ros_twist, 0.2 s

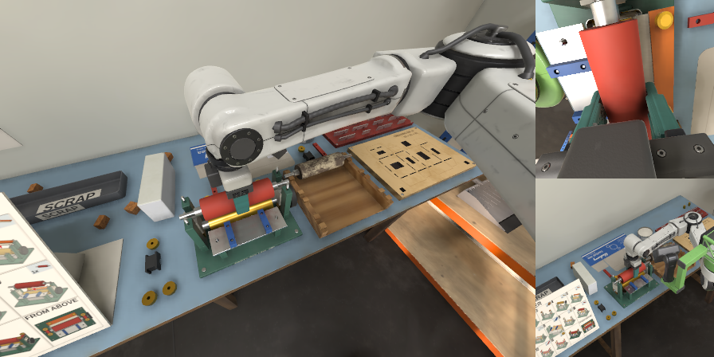R 748 125 124, 0 0 -100, 100 -4 0, 49. Base. Head -25 50. Camera 512 162 466, 58 -27 -76, -43 -91 0

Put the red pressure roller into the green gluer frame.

twist: {linear: {x: 0.001, y: 0.002, z: -0.023}, angular: {x: 0.00, y: 0.00, z: 0.00}}
gripper: {position: 0.039}
cmd_vel: {linear: {x: 0.000, y: 0.000}, angular: {z: 0.00}}
head: {pan: 0.00, tilt: 0.00}
